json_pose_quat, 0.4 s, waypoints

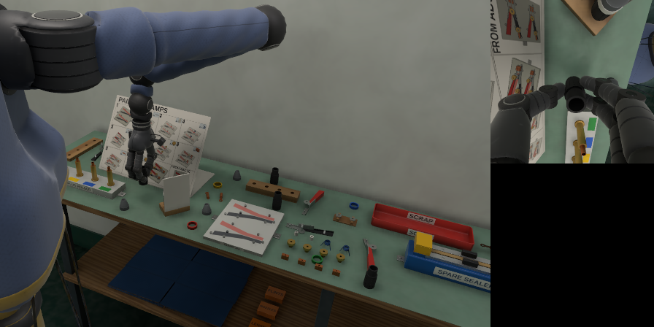R 547 -326 92, -3 3 -100, -86 52 4, 19, tips 0 -21 176, 15 21 178, -15 22 178. Base. Camera -735 -443 863, 85 -16 -49, -16 -99 6
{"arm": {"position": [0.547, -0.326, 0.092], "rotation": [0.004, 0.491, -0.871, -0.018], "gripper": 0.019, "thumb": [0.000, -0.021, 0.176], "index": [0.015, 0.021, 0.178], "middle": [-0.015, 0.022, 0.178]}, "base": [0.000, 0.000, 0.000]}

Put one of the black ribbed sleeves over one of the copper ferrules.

{"arm": {"position": [0.576, -0.270, 0.162], "rotation": [0.006, 0.492, -0.871, -0.018], "gripper": 0.006, "thumb": [0.000, -0.006, 0.171], "index": [0.015, 0.010, 0.174], "middle": [-0.015, 0.011, 0.174]}, "base": [0.000, 0.000, 0.001]}
